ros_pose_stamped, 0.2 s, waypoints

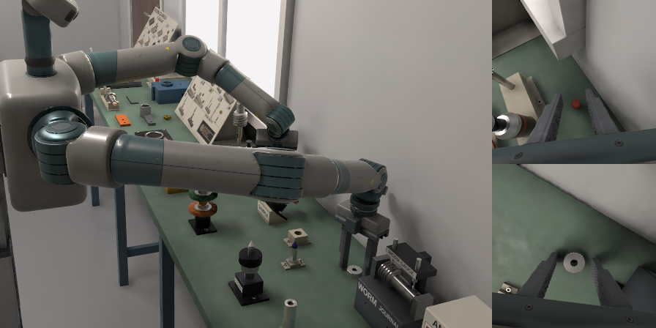R 737 -347 868, 0 0 -100, 35 -94 0, 61. L 773 236 899, 24 55 -80, 92 -39 0, 42. Base. Camera -14 -1385 1730, 35 83 -43, 93 -37 5
right_pose: {position: {x: 0.7371, y: -0.3472, z: 0.8679}, orientation: {x: 0.984, y: 0.176, z: -0.001, w: 0.002}}
right_gripper: {position: 0.0609}
left_pose: {position: {x: 0.7730, y: 0.2365, z: 0.8990}, orientation: {x: -0.791, y: -0.523, z: -0.265, w: 0.175}}
left_gripper: {position: 0.0419}
base: {forward: 0.0000, left: 0.0000, turn_left: 0.000}

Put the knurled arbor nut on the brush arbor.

right_pose: {position: {x: 0.7365, y: -0.3472, z: 0.8670}, orientation: {x: 0.984, y: 0.176, z: 0.000, w: 0.002}}
right_gripper: {position: 0.0209}
left_pose: {position: {x: 0.7725, y: 0.2377, z: 0.8993}, orientation: {x: -0.795, y: -0.518, z: -0.263, w: 0.173}}
base: {forward: 0.0001, left: -0.0002, turn_left: 0.000}
